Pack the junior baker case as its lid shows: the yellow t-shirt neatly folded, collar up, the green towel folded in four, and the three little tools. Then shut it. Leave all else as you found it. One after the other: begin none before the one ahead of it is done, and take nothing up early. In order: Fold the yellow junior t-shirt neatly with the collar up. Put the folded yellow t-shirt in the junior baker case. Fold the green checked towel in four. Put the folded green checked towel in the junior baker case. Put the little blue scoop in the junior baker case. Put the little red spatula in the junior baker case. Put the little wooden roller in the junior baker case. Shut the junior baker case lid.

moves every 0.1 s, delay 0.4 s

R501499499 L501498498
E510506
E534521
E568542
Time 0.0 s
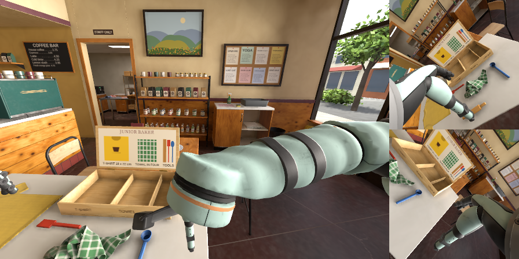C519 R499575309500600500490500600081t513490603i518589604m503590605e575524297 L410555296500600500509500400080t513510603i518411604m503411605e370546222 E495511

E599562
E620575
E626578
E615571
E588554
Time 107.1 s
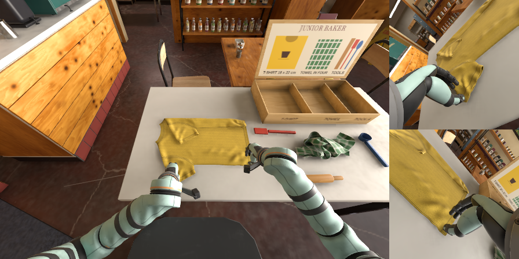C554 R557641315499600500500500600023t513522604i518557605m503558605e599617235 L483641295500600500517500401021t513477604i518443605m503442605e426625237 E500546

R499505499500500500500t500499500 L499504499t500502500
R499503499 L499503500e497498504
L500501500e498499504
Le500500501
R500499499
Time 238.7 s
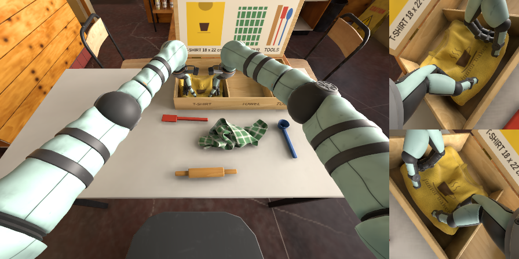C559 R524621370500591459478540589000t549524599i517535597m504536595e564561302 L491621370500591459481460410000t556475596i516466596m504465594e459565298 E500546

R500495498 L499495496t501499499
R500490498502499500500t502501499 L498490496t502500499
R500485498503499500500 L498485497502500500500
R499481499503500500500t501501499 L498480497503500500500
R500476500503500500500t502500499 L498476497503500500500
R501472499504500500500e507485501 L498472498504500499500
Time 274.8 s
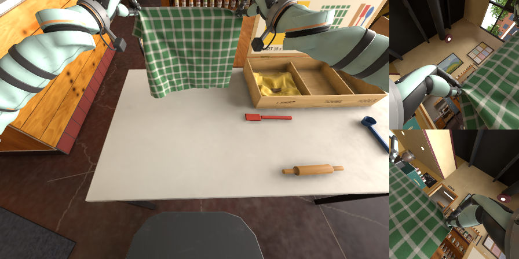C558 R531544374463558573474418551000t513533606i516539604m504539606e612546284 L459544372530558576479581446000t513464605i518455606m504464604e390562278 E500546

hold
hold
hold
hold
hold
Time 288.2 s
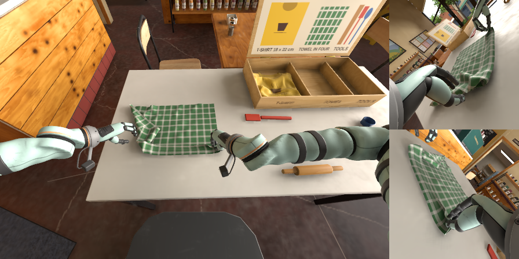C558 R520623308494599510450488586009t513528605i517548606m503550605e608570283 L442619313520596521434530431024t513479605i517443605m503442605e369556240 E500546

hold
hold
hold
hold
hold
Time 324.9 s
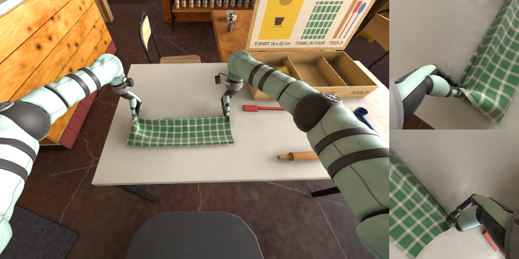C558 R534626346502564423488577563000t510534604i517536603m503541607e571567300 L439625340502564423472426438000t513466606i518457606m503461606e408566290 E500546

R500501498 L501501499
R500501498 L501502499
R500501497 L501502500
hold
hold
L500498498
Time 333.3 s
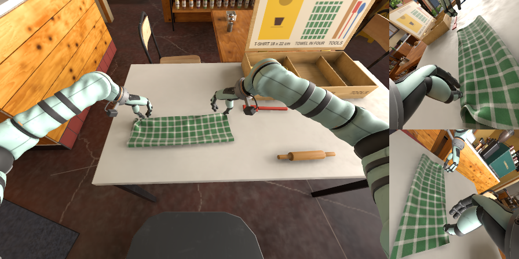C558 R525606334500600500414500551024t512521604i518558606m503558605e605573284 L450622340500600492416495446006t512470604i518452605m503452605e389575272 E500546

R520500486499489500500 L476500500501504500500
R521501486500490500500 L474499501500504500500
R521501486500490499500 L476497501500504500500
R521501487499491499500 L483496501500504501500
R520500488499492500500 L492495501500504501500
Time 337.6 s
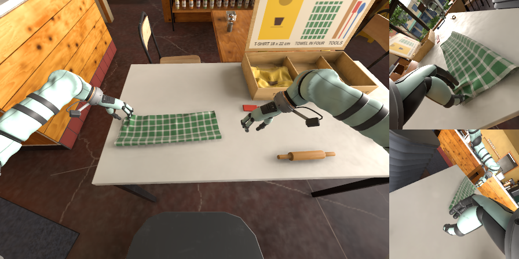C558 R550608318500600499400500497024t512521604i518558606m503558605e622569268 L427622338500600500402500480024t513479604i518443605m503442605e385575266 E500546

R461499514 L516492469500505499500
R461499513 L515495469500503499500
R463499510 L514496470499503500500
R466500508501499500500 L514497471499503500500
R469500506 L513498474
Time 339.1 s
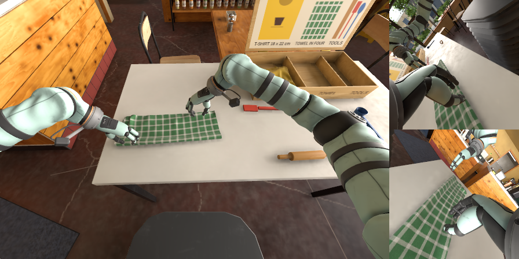C558 R504609334501600499400500498024t512521604i518558606m503558605e586574294 L445611304500600500400500497025t513479604i518442605m503442605e374565251 E500546

hold
R501498499
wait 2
B500501500
B504509501
B511522502
B517533503
B519539504
R497499500 B518537504
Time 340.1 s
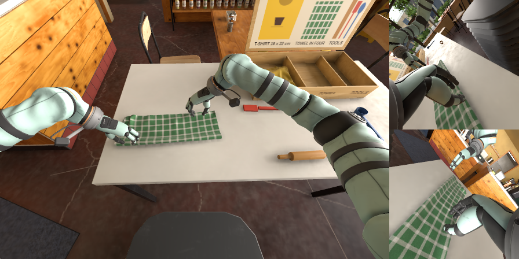C558 R504609334500600499400500498024t512521604i518558606m503558605e585574294 L445611304500600500400500497025t513479604i518442605m503442605e374565251 E500546

B514527503
B507513501
hold
hold
hold
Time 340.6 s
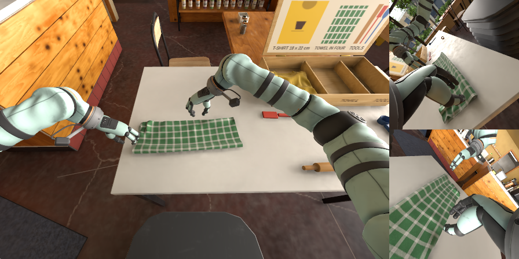C559 R505609333501600499400501498024t512521604i518558606m503558605e590574292 L446612304501600500400501497025t513479604i518442605m503442605e378565250 E500546

hold
hold
hold
hold
hold
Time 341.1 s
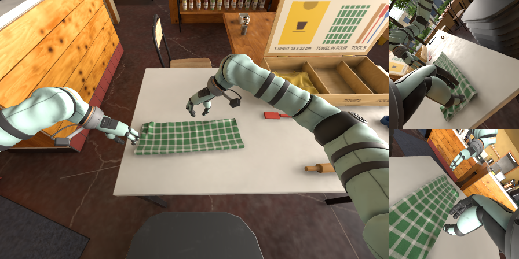C558 R504609334500600499400500498024t512521604i518558606m503558605e585574295 L444611304500600500400500497025t513479604i518442605m503442605e373565252 E500546

hold
R493499499
R486498499 L501500499
R481498498 L502501499
R476498497
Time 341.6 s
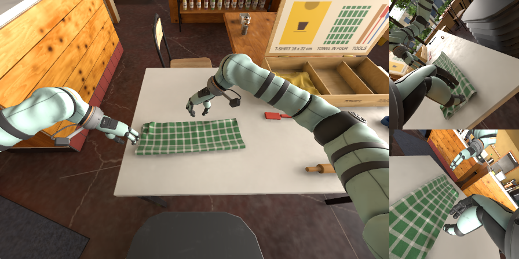C558 R504609333500600499400500498024t512521604i518558606m503558605e586574294 L445611304500600500400500497025t513479604i518442605m503442605e374565251 E500546

R470498497501501500500 L503500499
R465498498 L503501499500501500500
R460499498 L503502499
R456499497 L503502499
R454500497501501501500 L503502499
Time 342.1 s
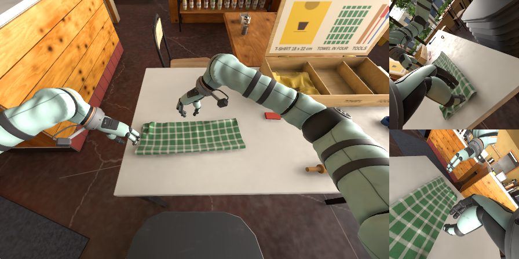C558 R494609333501600499400501498024t512521604i518558606m503558605e579574296 L445612304500600500400500497025t513479604i518442605m503442605e374566251 E500546

R455503498 L504502499
R460506498 L504502499
R464508498 L504501499500501500500
R470508498 L503501499
R475507498 L502501500
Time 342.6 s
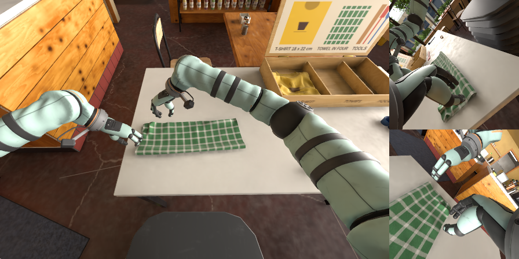C558 R471610332501600499400501499024t512521604i518558606m503558605e559572299 L447614304500600500400500498025t513479604i518442605m503442605e375567252 E500546

R480506499 L502500499
R486504499 L502499499
R493501499
R499499499
hold
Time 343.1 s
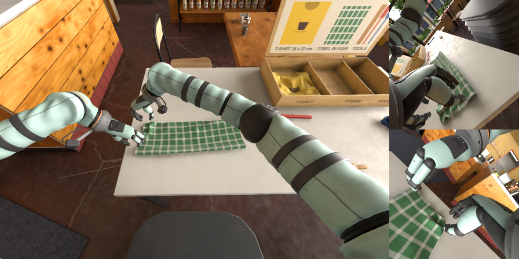C558 R453615331501600499400501499024t512521604i518558606m503558605e539571296 L448616304500600500400500499025t513479604i518442605m503442605e376569253 E500546

hold
hold
hold
R501502498 L501503499
R500507498 L501507498
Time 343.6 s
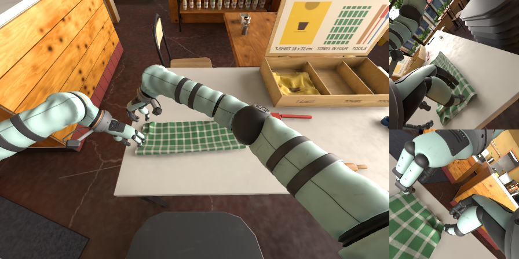C558 R450616331500600500400500499024t512521604i518558606m503558605e534571295 L448616304500600500400500499025t513479604i518442605m503442605e376569253 E500546

R500512498 L501511498
R500515498e494503496 L501515499501500501500
R500516498e494500497 L501517498
R500515498e494500498 L502516498
R500512498e494500498 L501513498
R500508498e494500498 L501509499
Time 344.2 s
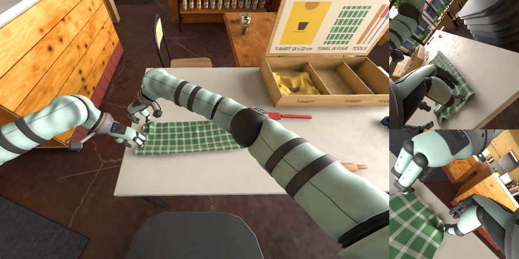C558 R449619331500600500400500499024t512521604i518558606m503558605e534573294 L449619304501600500400501499025t513479604i518442605m503442605e376571253 E500546

R501503498 L501504499
hold
hold
L501498499
hold
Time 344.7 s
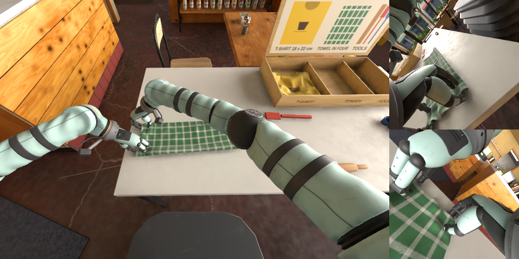C558 R449628331500600500400500499024t512521604i518558606m503558605e532573293 L449628304500600500400500499025t513479604i518442605m503442605e378576252 E500546

Li500501500
hold
L501498500
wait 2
L501498499
Li500499500
hold
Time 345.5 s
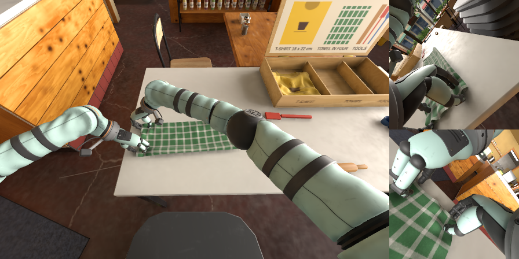C558 R449628331500600500400500499024t512521604i518558606m503558605e532573293 L449628304500600500400500499024t513479604i518443605m503442605e378576252 E500546

R501499499 L501499499
R501500499 L501500499
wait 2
L500500499
R502500499
hold
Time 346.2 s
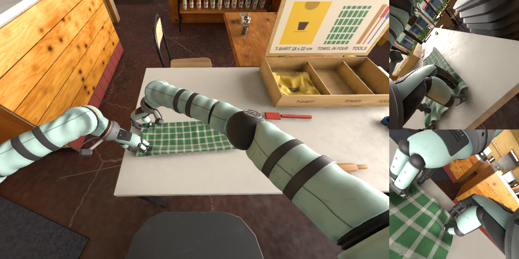C558 R448628331500600500400500499025t512521604i518558606m503558605e531573293 L449628304500600500400500499024t513479604i518442605m503442605e378577252 E500546

hold
hold
Rt501499500 Li500500501
L501500499
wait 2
Rt500501501i500496500m500497500 Lt500497500i500504500m500503500
Rt500504501i500494500m500495500 Lt500495500i500507500m500505500
Rt500504500i500494500m500495500 Lt500495500m500505500
R501501499t500506500i500494500m500495500 Lt500496500i500507499m500505500
R501501499t500506500i500494500m500494500 Lt500496500i500507499m500505500
Rt500506500i500494500m500495500 Lt500496500i500506500m500505500
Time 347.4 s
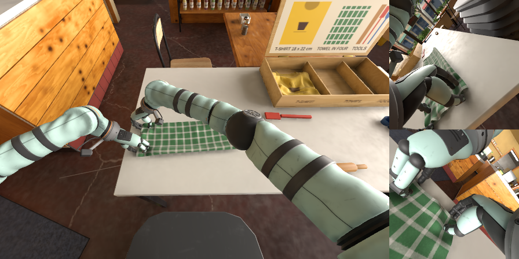C558 R449628331500600500400500499023t513521604i518557606m503557605e531573293 L449628304500600500400500499023t513479604i517443606m503443605e378577252 E500546

R501500499t500507500i500493500m500494500 Lt500495500i500505500m500505500
Rt500507499i500493499m500494499 Lt500495500i500506500m500505500
Rt500508499i500492498m500494500 Lt500495500i500506499m500505500
Rt500503499i500492498m500494500 Lt500494500i500506499m500505500
Rt500503499i499497499m500495500 Lt500493499i500506498m500506499
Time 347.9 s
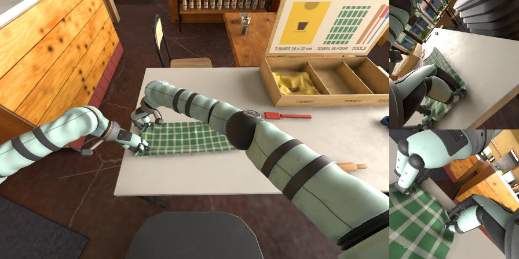C558 R448628331500600500400500499010t512526605i518548606m503549606e531573293 L449628304500600500400500499008t513473605i517453606m503451605e378577252 E500546

Rt501508498i499495498m500499499 L500500500t500496499i500502499m500502499
R502500499t501514496i498493497m500498498 Lt500490497i499506498m501504498
Rt502519494i499491496m501497497 Lt501485494i499509496m501505497
Rt502518494i499491497 Lt501482493i499512495m501507497
hold
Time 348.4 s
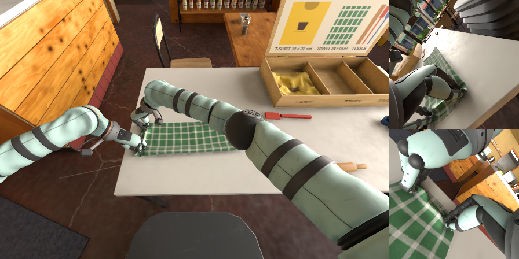C558 R448628331500600500400500499000t512529605i519543606m503541606e531573293 L449628304500600501400500499000t513470606i518458605m503456606e378577252 E500546

Rm500495498 Li497510496
Li495507497
hold
L500501499i497508496m500506497
hold
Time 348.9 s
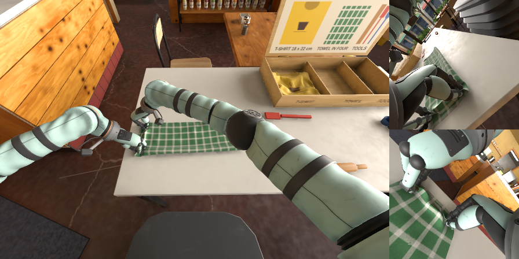C558 R449628331500600500400500499000t513532605i518541605m504542605e531573293 L449628304500600501400500499000t513469605i522461605m504456606e378577252 E500546

R501501499 L500500499
hold
R501500499
hold
hold
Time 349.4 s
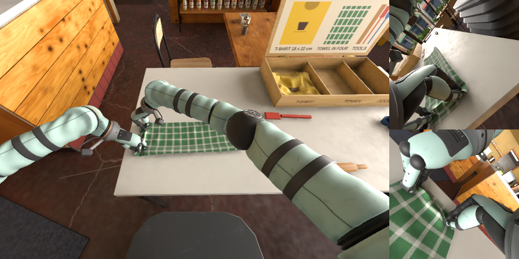C558 R449628331500600500400500499000t513533605i518541605m504541605e531573293 L449628304500600501400500499000t511469605i516460605m504457605e378577252 E500546

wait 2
R504497499 L503497499
R507493499 L505493499
R510487499t501516494 L508488499
R512483499 L511483498
R512482499 L512482498
R511482499 L511483498499500500500
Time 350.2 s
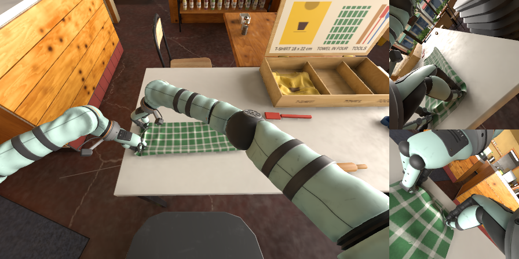C558 R449628331500600500400500499000t513533605i519541605m504541605e532573293 L449628304500600500400500499000t511469605i515460604m504457605e378577252 E500546

R509486499 L508486499
R507490499 L506490499
R504494499 L504494499
hold
hold
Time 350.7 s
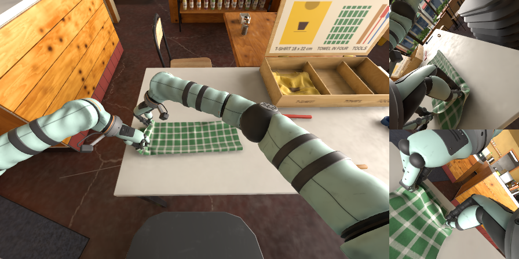C558 R454620331500600500400500499000t513533605i519541605m504541605e540571297 L454620304500600500400500499000t511469605i515460604m504457605e379574256 E500546

R500501498 L499501499
R498504498 L496505499
R495508499 L494508499
R493511499 L492510499
R492512498500499501500 L491512499501500500500
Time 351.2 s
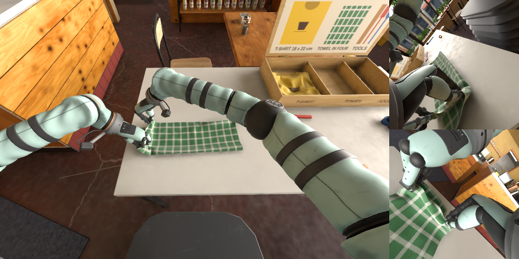C558 R456618331500600500400500499000t513533605i519541605m504541605e542570298 L456618304500600500400500499000t511469605i515460604m504457605e379573257 E500546

R492511498 L491512499
R494508498 L493509499
R497505498 L495505499
R499502498 L498502499
hold
